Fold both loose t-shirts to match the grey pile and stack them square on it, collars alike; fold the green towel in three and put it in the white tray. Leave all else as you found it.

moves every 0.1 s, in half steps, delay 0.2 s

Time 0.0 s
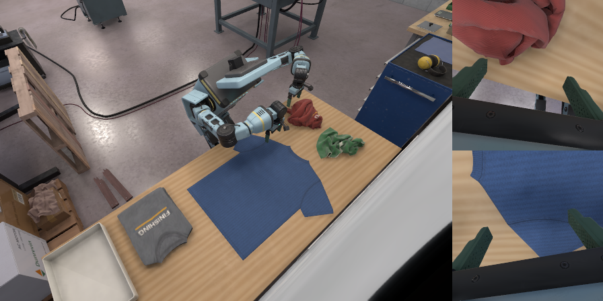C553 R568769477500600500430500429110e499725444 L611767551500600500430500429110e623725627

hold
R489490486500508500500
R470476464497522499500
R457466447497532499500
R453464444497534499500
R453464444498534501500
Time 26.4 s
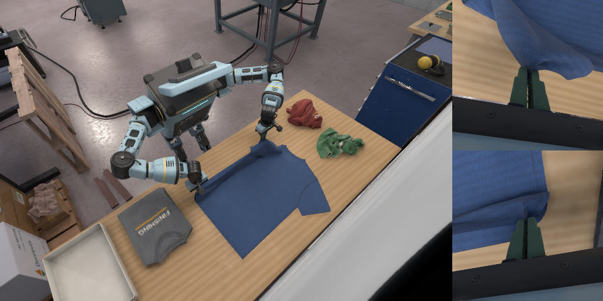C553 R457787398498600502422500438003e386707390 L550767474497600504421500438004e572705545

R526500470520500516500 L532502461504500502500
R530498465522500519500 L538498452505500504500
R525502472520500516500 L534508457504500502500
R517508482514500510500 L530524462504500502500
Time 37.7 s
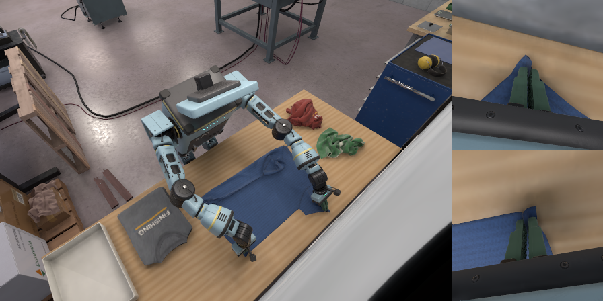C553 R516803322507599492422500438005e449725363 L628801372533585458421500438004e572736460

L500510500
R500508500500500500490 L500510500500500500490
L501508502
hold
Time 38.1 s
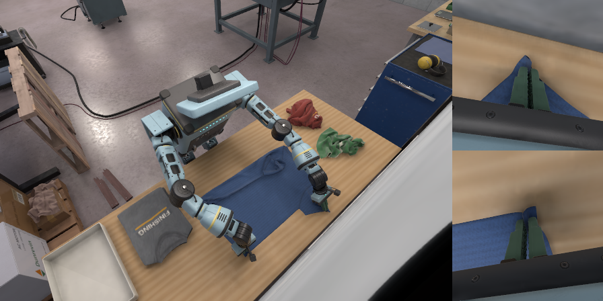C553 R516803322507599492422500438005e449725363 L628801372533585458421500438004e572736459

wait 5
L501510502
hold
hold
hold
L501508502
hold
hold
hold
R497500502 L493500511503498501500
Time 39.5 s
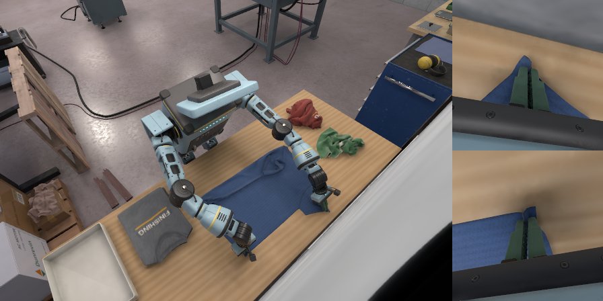C553 R516803322507599492422500438004e449725363 L628801372533584457421500438003e573736460

R493492504497500499500 L486492523
R490486504496500498500 L483484530
R491482508495500496500 L477474531502500503500
R487480513495500496500 L470464535505500504500
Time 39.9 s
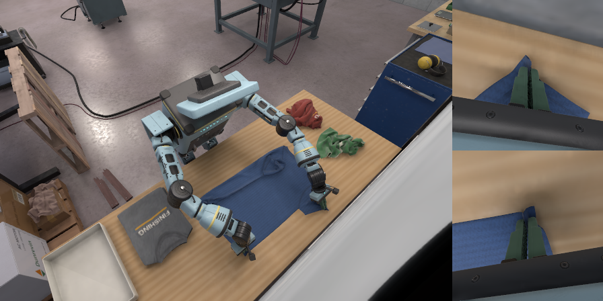C553 R515802322507599491422500438004e447723362 L626800375533585459422500438003e579733465

R485478517495500496500 L466456540508500505500
R481478519495500496500 L466454543509500506500
R482478521495500496500 L466452543508500509500e526456541
R484480520495500496500 L465452541507500507500
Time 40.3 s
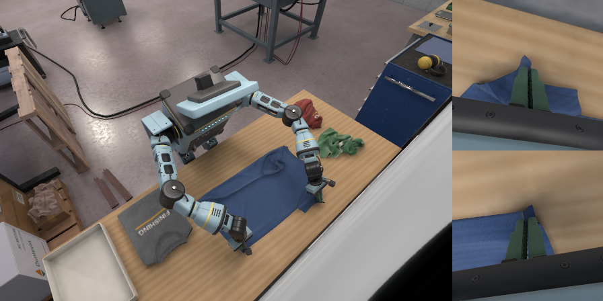C553 R513797325511599487421500438004e440719360 L620792383531587462422501438003e588726476

R484480520496500498500 L465452541509500506500
R484478520496500498500 L465454541509500506500
R483478518493500497500 L466452540507500507500
R483478518495500496500 L466452540507500507500
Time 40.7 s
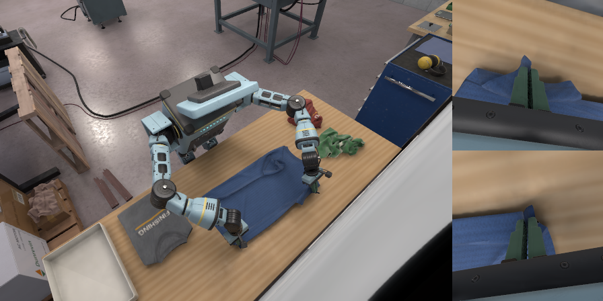C553 R509793330513598483421500438004e432714358 L613781392527590467422501438003e593717485

R482480521495500496500 L465452541509500506500e508466531
R484480520495500496500 L465452541509500506500e505464527
R484480520495500496500 L465452541507500507500
R484478520495500496500 L466454543508500509500
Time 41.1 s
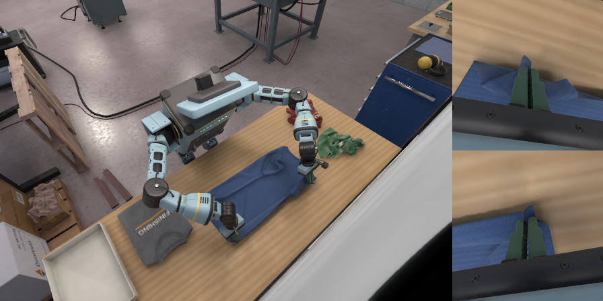C553 R506788334517596479421500438004e426710357 L605771401523593472422501438003e595711493

R483484518493498497500 L468462539509500506500
R485492517493498497500 L472482534508500505500
R486500516495500496500 L474498530505500504500
R488504515494500494500 L474504530503500505500
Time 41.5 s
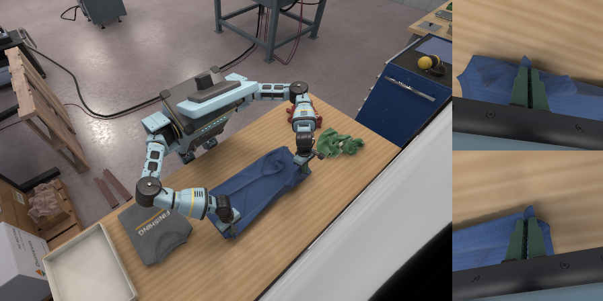C553 R502784338520595475422500438004e420707357 L598762410519595477422500438003e596705499

R486506516491500494500e484496501 L474512533501500502500
R486514519491500494500 L469532536499500498500
R486520519491500494500 L466548540495500496500
R483526518494500494500 L465554541495500496500e506516536
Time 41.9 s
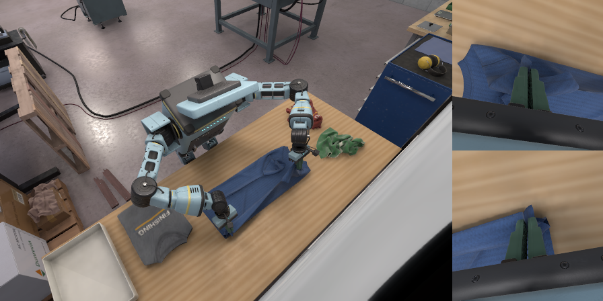C553 R500785342524592470422500438004e415706357 L593764417518596478422500438003e597706504

R484524520493500493500 L466552543495500496500
R484524520491500494500 L466552543495500496500
R486524519491500494500 L465554541495500496500
R486524519491500494500 L465554541495500496500
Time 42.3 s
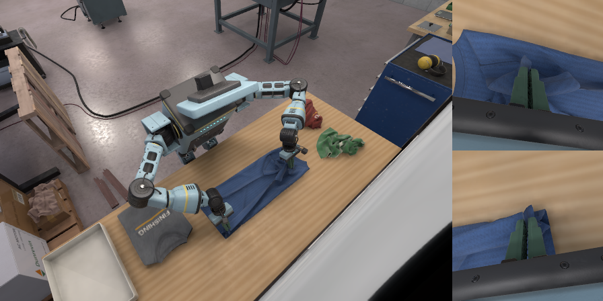C553 R496790346528589465422500438004e412709357 L586776426521594475422500438003e599709512

R483524518491500494500 L466552543495500496500
R483522518491500494500 L467550542492500495500
R485522517492500495500 L466546540492500495500e499522522
R488518515495500496500 L470536538494500494500
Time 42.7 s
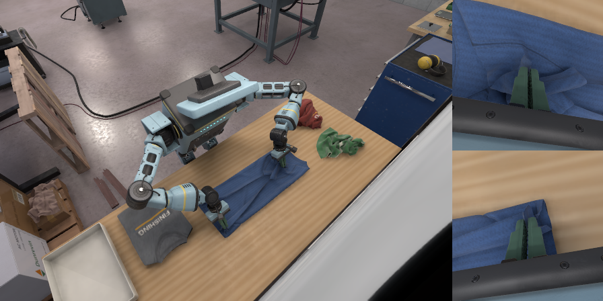C553 R493795350532585459422500438004e409713357 L578787436524593471422500438003e599715518

R490514514495500496500 L470526535494500494500
R487512513495500496500 L470524535494500494500
R490510511495500496500 L476518529494500494500
L486510516
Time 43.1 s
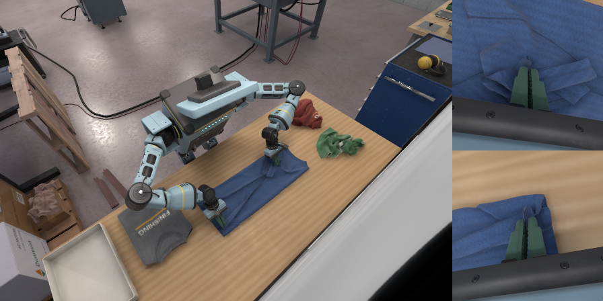C553 R490798354535582456422500438004e406717357 L572794444527590466422500438003e599720522

R498502501 L496504505
hold
hold
hold
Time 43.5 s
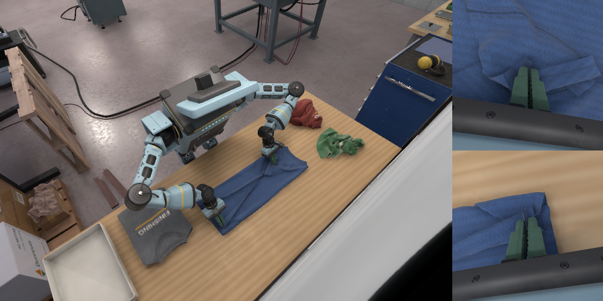C553 R489799354536581454422500438004e405719357 L569796447529589464422500438003e599723524

L503496498
R506490494502500503500 L518474479502500503500
R513478487506500506500 L532448461506500506500
R517474482506500506500 L538436452506500506500e503454482
R517474482506500506500e513470499 L541436453506500506500e501454478
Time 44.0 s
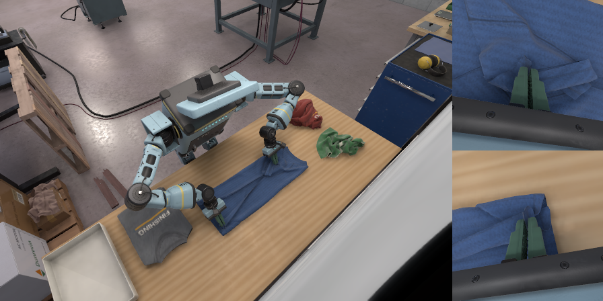C553 R490798354535582455422500438004e405718357 L572793444528589465422500438003e599722524

R515472483507500507500e516470499 L541436453508500505500
R515470483509500506500e510472501 L541434453508502505500
R516472480510500508500e513474501 L540436451506500506500
R520470476511500510500e517472501 L540438451505500504500
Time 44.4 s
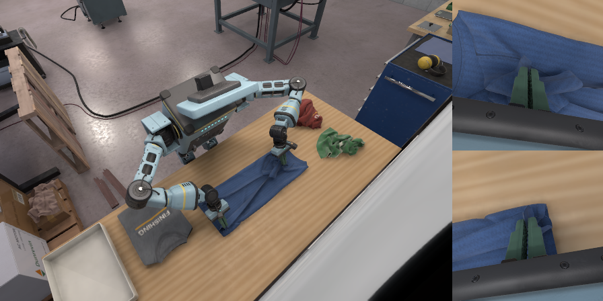C553 R494792350531586460422499438004e408712357 L580779434524592470422500438003e599712519

R520472476511500510500e524474501 L540440451505500504500
R520470476511500510500 L541440453505500504500
R520468476511500510500 L541436453504500502500
R522472474513500509500 L538446452504500502500
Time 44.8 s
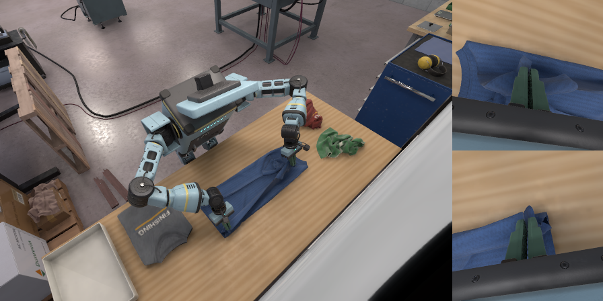C553 R498786345526591467422500438004e412707357 L589765423521594474422500438003e598706513

R523494473513500509500 L542488447500500500500
R525516472511500510500 L546532442495500496500
R524528471508500509500 L551554442493500493500
R524528471509500506500 L551556442490500492500e494526457
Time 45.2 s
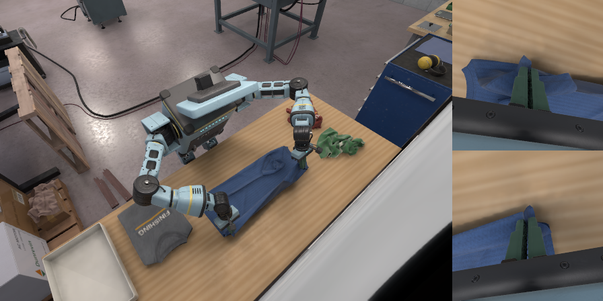C553 R502782339519595475422500438004e418704357 L597758412520595475421500438003e597703504

R524528471509500506500 L548556441490500492500e491524452
R524528471509500506500 L548554441491500494500
R520526476507500507500 L543554449493500493500
R516520480506500506500 L539554457493500493500
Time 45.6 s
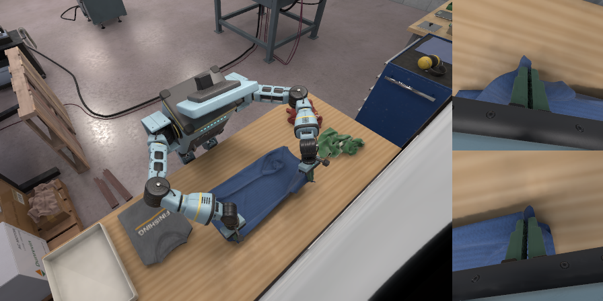C553 R507788333514597482421500438004e428709358 L607770399524592469421500438003e595708494

R514516484505500504500 L534552460491500494500
R511518484504500502500 L532550461490500492500
R514518484504500502500 L532550461490500492500
R512518485502500503500 L528544466493500493500
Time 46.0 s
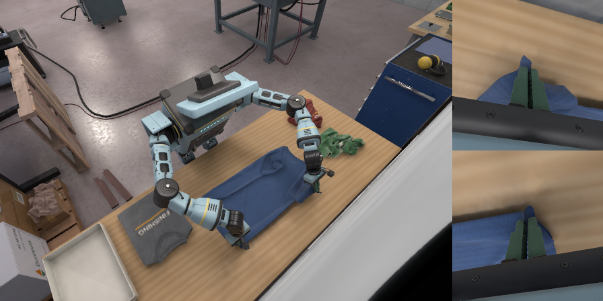C553 R511793328510599487421500438004e435713359 L616781389528589465421500438003e592716485

R504504495 L504512495499500498500
R493492507497500499500 L478474526504500502500e513474525
R486484516495500496500 L466454543506500506500e520460542
R485486517495500496500 L463454547507500507500e517462539
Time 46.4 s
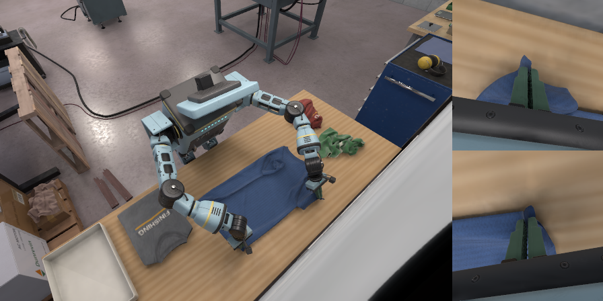C553 R512795326509599488421500438004e440717360 L619786385530588462422500438003e590722480

R488486515495500496500 L464456544509500506500
R488486515495500496500 L464456544509500506500
R483486518491500494500 L458456550507500507500
R479482523487500491500 L454454558507500507500
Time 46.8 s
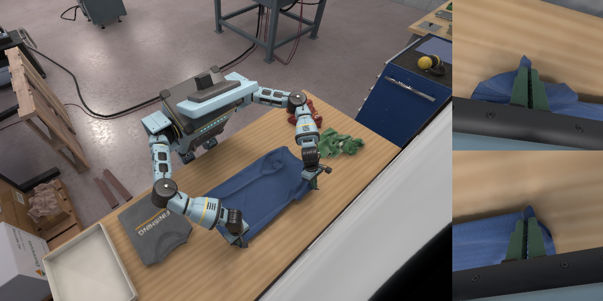C553 R510792330512598484421500438004e434713358 L611776395527590467421500438003e594713488

R477482527485500488500e457472496 L450454563509498506500
R479484527485500488500 L450460560509500506500
R482500523489500490500 L454498555504500502500e507488541
R484514520490500492500 L458538550497500499500
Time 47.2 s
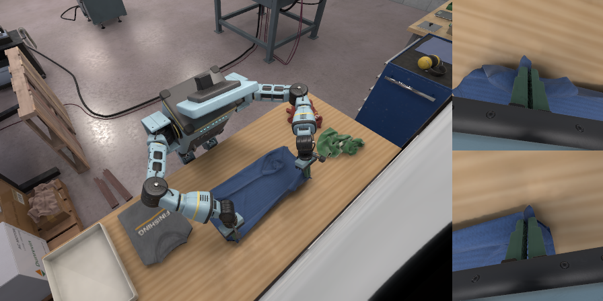C553 R505788335519595475421500438004e425708357 L601766407523593471422500438003e596708498

R486522516490500492500 L461558546495500496500
R486522516490500492500 L462560545495500496500
R486522516490500492500 L462560548495500496500
R486522516489498490500 L463560547493500497500
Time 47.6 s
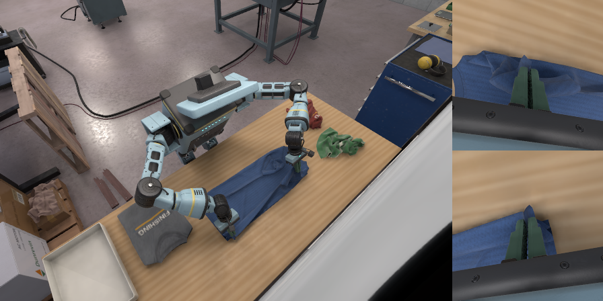C553 R502791339525591468421500438004e419708357 L593773418524592470422500438003e598709507

R485522517487500491500 L462560545495500496500e503526527
R486522519489500493500 L462560545495500496500e503524527
R486520516490500492500 L462558545495500496500e501530523
R488520515490500492500 L464554544495500496500e499532522
